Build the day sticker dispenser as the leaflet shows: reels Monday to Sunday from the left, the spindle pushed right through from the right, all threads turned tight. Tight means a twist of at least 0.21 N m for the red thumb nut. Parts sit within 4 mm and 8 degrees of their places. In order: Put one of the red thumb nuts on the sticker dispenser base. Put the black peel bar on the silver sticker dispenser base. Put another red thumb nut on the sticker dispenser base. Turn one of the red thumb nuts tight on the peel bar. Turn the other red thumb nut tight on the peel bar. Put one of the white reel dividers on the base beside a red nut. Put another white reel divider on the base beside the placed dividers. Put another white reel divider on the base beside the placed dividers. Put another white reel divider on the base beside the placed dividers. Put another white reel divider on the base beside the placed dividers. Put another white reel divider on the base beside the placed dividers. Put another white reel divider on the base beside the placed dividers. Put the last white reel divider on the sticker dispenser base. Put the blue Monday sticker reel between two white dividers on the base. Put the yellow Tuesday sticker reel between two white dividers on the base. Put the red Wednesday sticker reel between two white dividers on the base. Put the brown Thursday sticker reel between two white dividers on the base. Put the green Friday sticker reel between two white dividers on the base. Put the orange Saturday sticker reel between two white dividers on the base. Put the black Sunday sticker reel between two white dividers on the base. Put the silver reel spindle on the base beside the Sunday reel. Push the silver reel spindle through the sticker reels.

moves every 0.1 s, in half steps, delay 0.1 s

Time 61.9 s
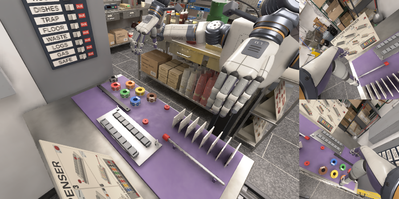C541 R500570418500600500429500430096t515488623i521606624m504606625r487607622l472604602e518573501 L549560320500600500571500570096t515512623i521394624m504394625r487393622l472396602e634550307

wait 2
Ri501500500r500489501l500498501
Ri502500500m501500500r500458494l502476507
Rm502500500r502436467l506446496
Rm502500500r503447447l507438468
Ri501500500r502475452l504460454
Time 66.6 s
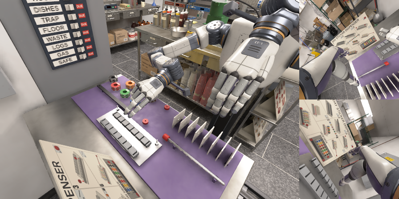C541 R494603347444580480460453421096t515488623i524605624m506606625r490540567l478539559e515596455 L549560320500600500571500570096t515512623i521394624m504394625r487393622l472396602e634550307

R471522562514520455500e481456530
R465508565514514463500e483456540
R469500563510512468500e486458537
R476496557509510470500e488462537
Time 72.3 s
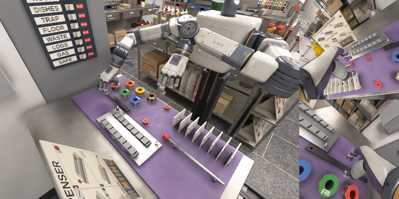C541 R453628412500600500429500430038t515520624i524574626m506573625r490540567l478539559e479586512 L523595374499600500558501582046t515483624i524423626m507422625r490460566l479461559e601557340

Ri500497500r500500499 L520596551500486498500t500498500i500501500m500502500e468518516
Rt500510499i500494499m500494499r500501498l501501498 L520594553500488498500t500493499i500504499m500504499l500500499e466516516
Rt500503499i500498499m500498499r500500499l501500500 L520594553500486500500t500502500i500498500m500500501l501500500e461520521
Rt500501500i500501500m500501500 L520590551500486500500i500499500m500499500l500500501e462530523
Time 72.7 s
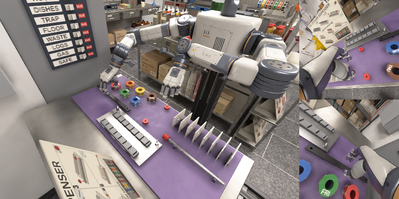C541 R452628412500600500429500430028t515526624i524568625m506569625r490540565l479539558e479586512 L527616386499600500549500587037t515478624i524427625m506427625r490460566l479461559e593561345

Rt500497501r500500501 L518578541500488500500r500500501l500500501e465526523
Rm500502501 L512558532500492500500m500499500e471508520
Rt500499500 L507532517500496500500e482498513
Le493498505
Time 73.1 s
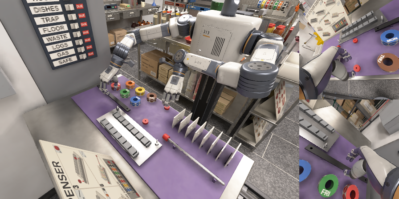C541 R452629412500600500429500430034t515523625i524571625m506572626r490540566l479539559e479586512 L530629393499600500543501590042t515482624i524425625m506424625r490460566l478461560e587564349

hold
L500500500
hold
hold
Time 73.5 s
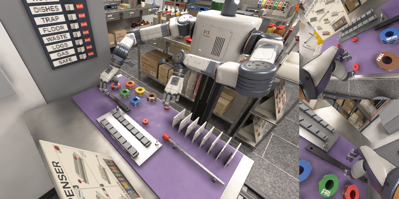C541 R453629411500600500429500430034t515522624i524571625m506572626r490540566l479539559e479586512 L530629393499600500543500590043t515482624i524425625m506424625r490460566l478461560e587564349

R498520502 L498520500
R498540502 L498540500
R498552502 L498552500
R498546500 L498546500
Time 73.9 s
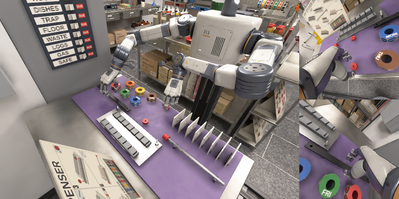C541 R452635412500600500429500430034t515522624i524571625m506572626r490540566l479539559e479588512 L530635393499600500543500590043t515482624i524425625m506424625r490460566l478461560e587568349

R500528500 L500530500
hold
hold
hold
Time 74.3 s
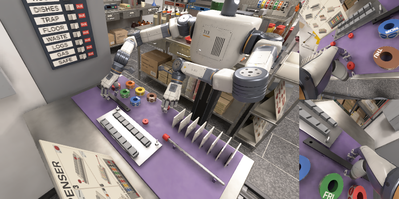C541 R452638412500600500429500430034t515522624i524571625m506572626r490540566l479539559e480590512 L530639393499600500543500590043t515482624i524425625m506424625r490460566l478461560e586571350

R500500500
Rt500505500i500495500m500494500 Lt500489500i500512500m500512500
hold
Ri500495500m500494500 Lt500489501i500512500m500512500
Rt500504500i500494500m500494500 Lt500491501
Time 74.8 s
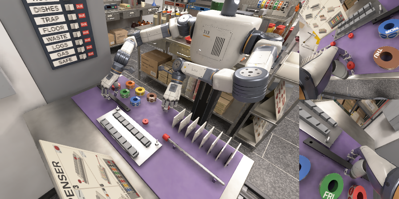C541 R452638412500600500429500430024t515527624i524566626m506566626r490540566l479539559e480590512 L530639393499600500543500590024t515474624i524435626m507435626r490460566l478461560e586571350

Rt500503500i500495500m500494500 Lt500497499i499502499m500502499r500500499
Rt500504500i500494500m500494500 Lt501486495i498506497m499506496r500500497l501500497
Rt500499500i500498500m500498499 Lt502477491i498511496m499511495
Rt501510497i499495498m500495497r500500499l500500499 Lt503476491i498512496m499511495r500500497
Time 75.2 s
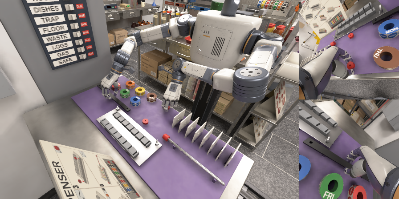C541 R452638412500600500429500430019t515527625i524562626m506562626r490540566l479539559e480590512 L530639393499600500543500590022t515472624i523436625m506436625r490460564l479461558e587571350

Rt502520494i498492497m500492496r500500497l500500498 Lt502476491i498513496m500512495r500500497l501500497
Rt503527491i498489496m500489495l501500497 Lt502477492i498514496m500513495r500500497
Rr500500497 Lr500500497
Rt502525491i499487496m499487495r500500497l501501497 Lr500500497l500500498
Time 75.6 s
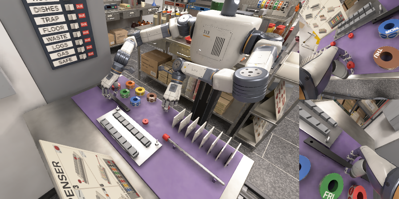C541 R452638412500600500429500430016t516530624i523561625m507561625r490540563l479539557e480590512 L530639393499600500543500590021t515472624i524436625m506436625r490460561l479461555e587571350

L500484500e501484496
Rr500500497l500500498 L501456496r500499497l500500498e505470493
Rr500500497l500500498 L503428483e516452485
Re500500502 L508412464e534444473
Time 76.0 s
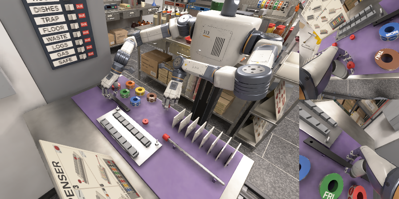C541 R452638412500600500429500430016t516530624i524561626m506561626r490540560l479539554e480590512 L530631392499600500543500590021t515472624i524436625m506436625r491460558l479461553e588565348

R503484495r500501497l500501498 L511420439r499499499l500499499e553448466
R508456488 L515440416e575460456
R521438468 L518464401e585470456
R541444444r500501499l500501499 L521482392r500499499l500499499
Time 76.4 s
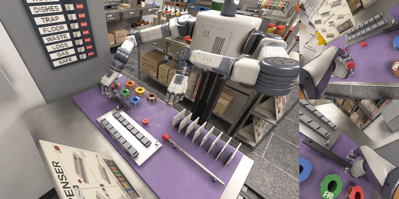C541 R454631410500600500429500430016t515530624i525561626m506561626r490541557l479540552e479589510 L532619377499600500543500590021t515472624i524437625m506436625r490459557l479460552e601557341

R557460421e494498422 L523492390
R567480409e498502409 L522498388
R566490405r499501499l500501499 L520498389500500500500r500498499l500499499
R568494406 L521498390
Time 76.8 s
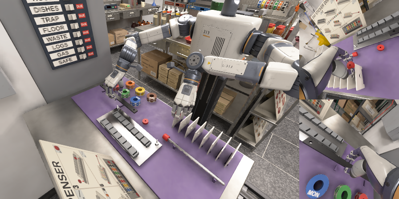C541 R466626393500600500429500430016t515530624i525561626m506561626r490542557l478541551e478589493 L537617355500600500543500590021t515472624i524437625m506436625r490458556l478459551e618556335

R566492405 L521496390500500500500
R566494407 L521496392
R566494407 L521496392500500500500e558500493
R568496406 L521498392e550496497
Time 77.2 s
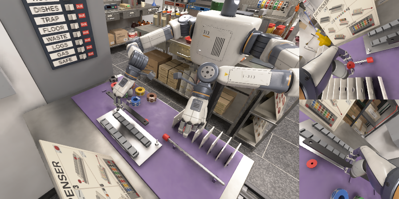C541 R479625374500600500429500430016t515530624i525561626m506561626r490542556l478542551e483590473 L541617333500600500543500590021t515472624i524437625m506436625r490457555l478458550e632556332

R559504420 L520508407
R542516441 L514520430
R524516465 L507520458
R512514486 L503512483
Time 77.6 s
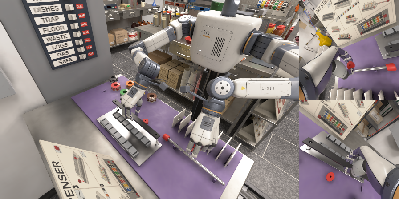C541 R489627361500600501429501430016t515530624i525561626m506561626r490542556l478542551e489591459 L544620318500600501544499590021t515472624i524437625m506436625r490457555l478458550e637558332

R503506495
hold
L500500500
hold
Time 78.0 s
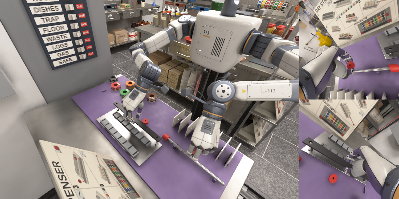C541 R489628360500600500429500430016t515530624i525561626m506561626r490542556l478542551e489592459 L544620318500600500543500590021t515472624i524437625m506436625r490457555l478458550e637558332

hold
hold
R502502502500500502500
R503506504
R502508502
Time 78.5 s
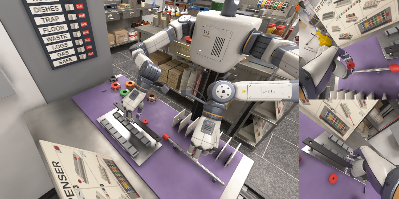C541 R489628361499600500429500430016t515530624i525561626m506561626r490542556l478542551e489592459 L544620318500600500543500590021t515472624i524437625m506436625r490457555l478458550e637558332

R500506500
R500506500 Lt501477492m500512496
R500508500e498496500
R500510500
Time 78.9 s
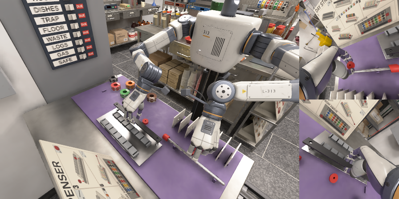C541 R489629361499600500429500430016t515530624i525561626m506561626r490542556l478542551e489592459 L544620318500600500543500590021t515472624i524437625m506436625r490457555l478458550e637558332

R500510500
R500514500
R500516500
hold
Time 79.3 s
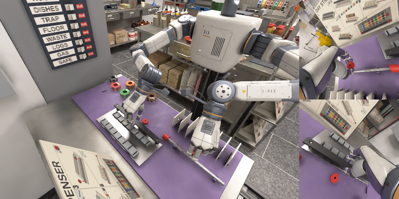C541 R489632361499600500429500430016t515530624i525561626m506561626r490542556l478542551e489593459 L544620318500600500543500590021t514472624i524437625m506436626r490457555l478458550e637558332

hold
Rt503525491i497487495r500501500
hold
hold
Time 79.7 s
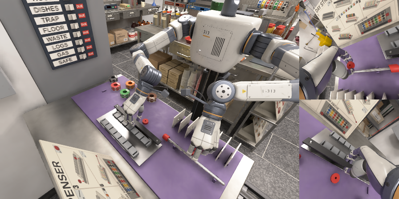C541 R489633361499600500429500430016t515530624i524561626m506561626r490543556l478542551e490593459 L544620318500600500543500590021t514472624i524437625m506436626r490457555l478458550e637558332

R500500500t502513496i499493498m500494497
Rt500501500i501500500m500500501r500499500
Rt500498500i501502500m500502500
Rt500496500i500504500m500504500
Rt500491499i500512499m500512499r500499502l500499501
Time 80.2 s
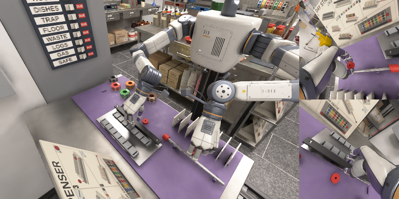C541 R489633361499600500429500430020t515527625i525563626m506562626r490542556l478542551e490593459 L544620318500600500543500590021t514472624i524437625m506436626r490457555l478458550e637558332

Rt500488500i499514500m500516499l501497503
Rt500493500i500510500m500511499r500499506l500498504
Rm500504500l501498506
hold
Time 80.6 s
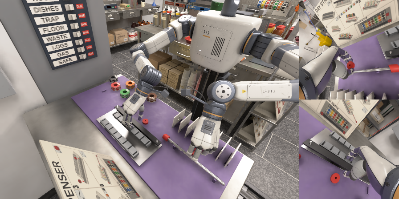C541 R489633361499600500429500430044t515517624i524576625m506577625r490541560l478540554e490593459 L544620318500600500543500590021t514472624i524437625m506436626r490457555l478458550e637558332

Rt500501500r500500502l501500504
R502494502500494500500m500499500r500500502
R505482503500486500500r500500502l500500502
R507476505500474500500r500500502
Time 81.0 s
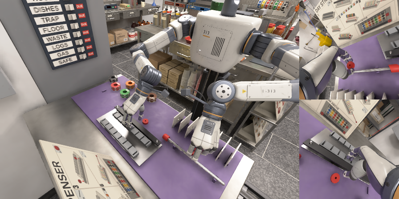C541 R490632361499600500430500428043t515518624i524576625m506576625r490541564l479539558e489593460 L544620318500600500543500590021t514472624i524437625m506436626r490457555l478458550e637558332

R511482506500466500500r500500502
R512492508500460500500
R514498508500458500500
R512502508500458500500 Lt503477492i497514495m500513494
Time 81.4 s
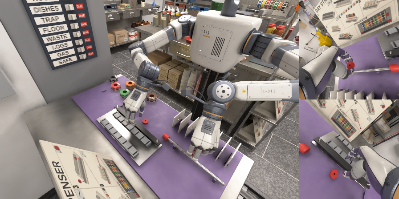C541 R492629362499600500449500414042t515518624i524576625m506575625r490541566l478539559e486592465 L544620318500600500543500590021t514472624i524437625m506436626r490457555l478458550e637558332

R513502506500460498500
R511502506500460498500
R513502506500460500500
R512504508500460500500
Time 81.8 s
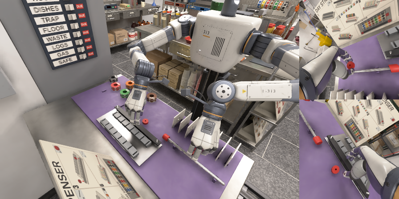C541 R494629363499600500476500403042t515518624i524576625m506575625r490541566l478539559e485592468 L544620318500600500543500590021t515472624i524437625m506436625r490457555l478458550e637558332

R512504508500460500500e492492512
R514504508500458498500
R513502506500458498500
R513502506500458498500
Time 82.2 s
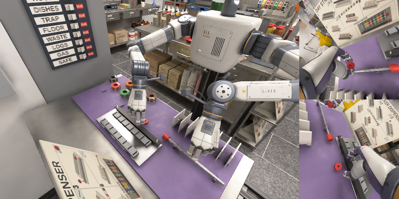C541 R497630365499600500504500400042t515518624i524576625m506575625r490541566l478539559e484591470 L544620318500600500543500590021t515472624i524437625m506436625r490457555l478458550e637558332

R511502506500460500500
R514502508500460500500
R512502508502460500500
R511504506502464500500
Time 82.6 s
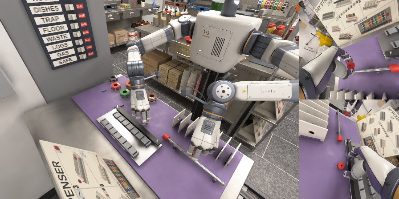C541 R499631366499600500531500405042t515518624i524576625m506575625r490541566l478539559e484591469 L544620318500600500543500590021t515472624i524437625m506436625r490457555l478458550e637558332

R509502504500470500500
R509502502500478500500
hold
hold
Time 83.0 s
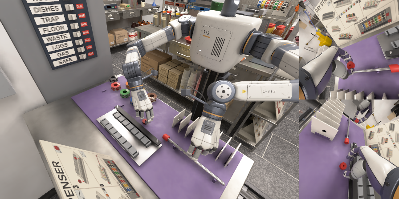C541 R501631367500600500549500413042t515518624i524576625m506575625r490541566l478539559e485591467 L544620318500600500543500590021t515472624i524437625m506436625r490457555l478458550e637558332

hold
R500516500
R502532502
R502542502500500498500
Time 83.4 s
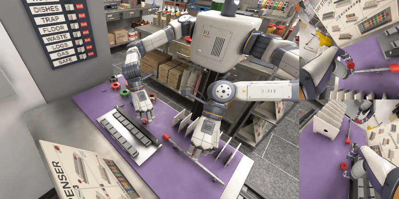C541 R502634367499600500549500413042t515518624i524576625m506575625r490541566l478539559e485593468 L544620318500600500543500590021t515472624i524437625m506436625r490457555l478458550e637558332

R500536500
R500522500
hold
hold
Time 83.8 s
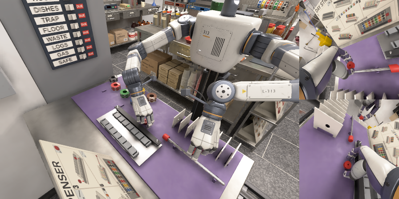C541 R502639367500600500549500413042t515518624i524576625m506575625r490541566l478539559e486595468 L544620318500600500543500590021t515472624i524437625m506436625r490457555l478458550e637558332

hold
Rt500506500i500494500m500494500 Lm500511495
Rt500512500i500488500m500488500 Lt503478493i498513496
Ri500487500m500488500 Lt503479494i498512496m499510496
Rt500511500i499489500m500489500 Lt503480494m499510496
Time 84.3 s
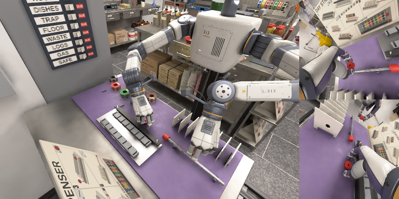C541 R502639367500600500549500413027t515525624i524568626m506568626r490541566l478539559e486595468 L544620318500600500543500590021t515472624i524437625m507436625r490457555l478458550e637558332

Rt500498500m500500499 Lt502480494
Rt500505498i499498499m500497498
Rt501513496i499496498m499494497r500500498l501501498
Rt502520494i499494497m499492497r500500497 Lt501481494i498511496
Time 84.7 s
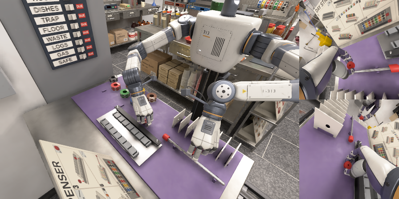C541 R502639367500600500549500413023t515526625i524563626m507565625r490541566l478539559e486595468 L544620318500600500543500590021t516472624i524437625m506436625r490457555l478458550e637558332

R498494500t501515496i499495498m500493498l501501497 L496500503
R489470506500496500500i499494498r500500497 L485500509500490500500
R474444513500492500500i499493498m500492497r500500497l500500498 L471502518500480500500i498511497
R442442529500482500500l500500498e482464513 L458502524500470500500
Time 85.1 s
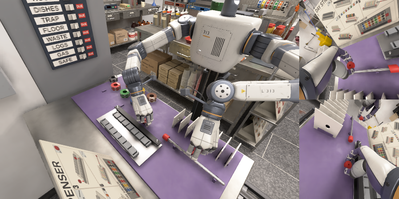C541 R501635368500600500551500414021t516528624i524563625m507565625r490541562l479540556e485593469 L542620319500600500540500592021t515472624i524437625m506436625r490457555l478458550e633558332

R414456542500472500500t501515496r500500497l500500498e482466515 L450502529500464498500
R398468551500466500500t501516496m500491497l500501498e486472513 L447502530500462498500
R396474554500464500500i499493498r500501497l500501498e489470504 L447504532500462500500
R400476551500466500500t501517495i499492498r500501497l500501498 L449504530498462500500
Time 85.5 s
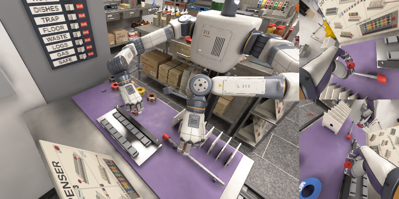C541 R484627376500600500566500425021t516528624i524563625m507565625r490541559l479541554e482587471 L533621324500600500517500599021t515472624i524437625m506436625r490457555l478458550e616559335

R403478548500468500500t501518495l500501498 L450504529498462500500
R428500538500474502500t501519494i498491497m499490496r500501498l500501498 L449504530500462500500e415506534
R454520525500482502500m499489496 L449504530500462500500e414502540
R478524512r500501499 L450506529500464500500e418510541
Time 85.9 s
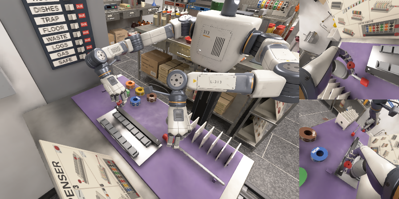C541 R467625385500600499580499440020t515528624i524562625m507565625r490542556l478542551e482583468 L522621330500600500490500599021t515472624i524437625m506436625r490457555l478458550e599560341

R489512504502496500500 L456512528500468500500e428518540
R496500501 L467520520500476500500
R502504500 L480532514498484500500
L489524506498490500500
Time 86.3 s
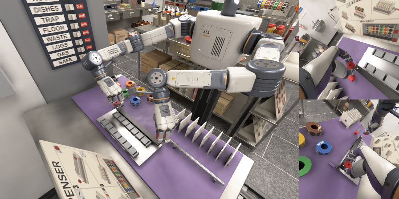C541 R465627386500600500581500442020t515528624i523562625m506565625r490542556l478542551e482582467 L514625335500600500470500595021t515472624i524437625m506436625r490457555l478458550e588564348

L494512503500496500500
hold
L500500500
hold
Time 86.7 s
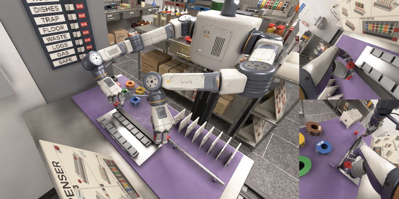C541 R465627386500600500581500442020t515528624i523562625m506565625r490542556l478542551e482582467 L513627336500600500467500595021t515472624i524437625m506436625r490457555l478458550e586565349

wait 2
R502502502 L502504502
R505504503 L502506502500498500500
R505504503 L502506502t500481494m500509496
R502504502 L500504500
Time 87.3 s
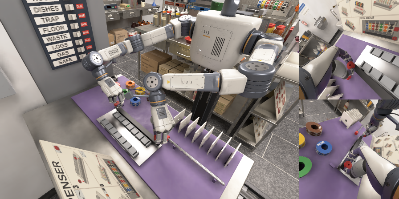C541 R465628386500600500581500442020t515528624i523562625m506565625r490542556l478542551e482583468 L514628336500600500467500594021t515472624i524437625m506436625r490457555l478458550e586566349

R500506500 L500506500
R500510500 L500510500
R500512500 L500512500
R500512500 L500514500
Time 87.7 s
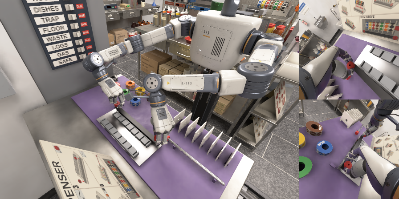C541 R465629386500600500581500442020t515528624i523562625m506565625r490542556l478542551e482584468 L514629336500600500467500594021t514472624i524437625m506436625r490457555l478458550e586567349

R500508500
hold
hold
hold
